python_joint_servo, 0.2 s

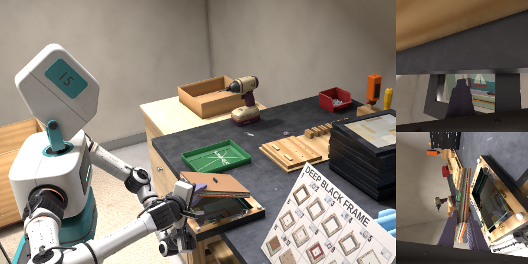R joints 124 76 -119 110 -26 34 -137, 517 -182 1069, 47 83 -30, -33 -16 -93, 21. L joints 52 -4 -106 55 85 86 103, 526 -131 939, 53 -37 76, -5 88 47, 0. Torso joints 269. Base. Camera 456 -1387 1872, 5 89 -45, 99 -10 -8
right.servo_j([2.162, 1.327, -2.072, 1.917, -0.462, 0.595, -2.390])
right.gripper.move(0.021)
left.servo_j([0.908, -0.068, -1.844, 0.952, 1.488, 1.496, 1.793])
left.gripper.move(0.000)
torso.move(0.269)
base.move(0.000, 0.000, 0.000)

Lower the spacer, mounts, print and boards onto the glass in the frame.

right.servo_j([2.156, 1.330, -2.068, 1.920, -0.452, 0.590, -2.401])
right.gripper.move(0.000)
left.servo_j([0.886, -0.083, -1.817, 0.955, 1.514, 1.497, 1.800])
